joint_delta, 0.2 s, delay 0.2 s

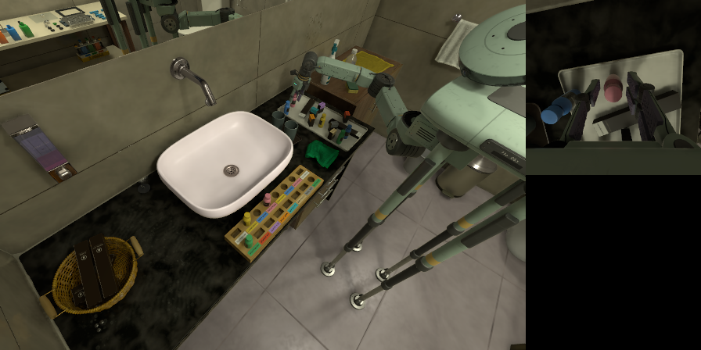R joints 42 94 -86 81 -94 86 37, 867 -13 59, 21 1 -98, 4 -100 0, 44. Torso joints 617. Base. Camera 38 905 864, 46 -42 -78, -60 -80 7

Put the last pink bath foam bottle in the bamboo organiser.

R500500500500500500500480 B500500500
